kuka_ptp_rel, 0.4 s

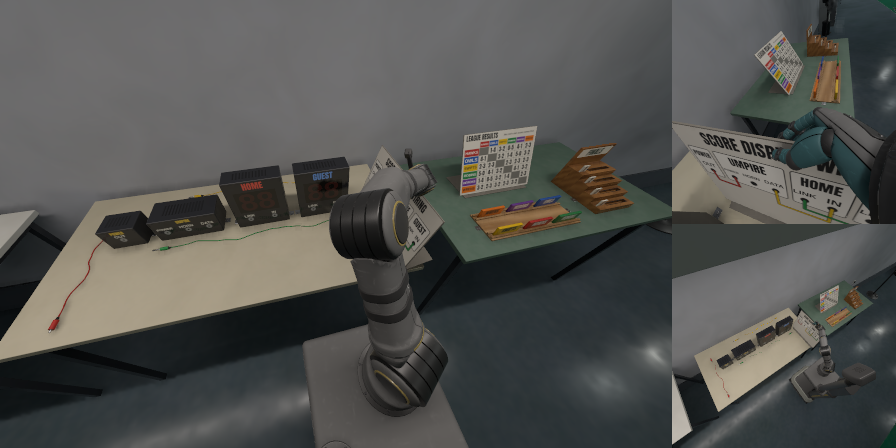R joints 146 -30 109 111 68 19 33, 541 -234 279, 77 18 -62, -1 -96 -28, 0, tips 12 36 104, 18 46 104, 1 46 104. Torso joints 588. Base. Head -14 49. Camera 16 140 758, 64 -16 -76, -24 -97 0

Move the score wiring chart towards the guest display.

PTP_REL {A1 12.01, A2 -6.44, A3 3.51, A4 -6.25, A5 7.82, A6 11.73, A7 -3.52}
GRIP(0.4)
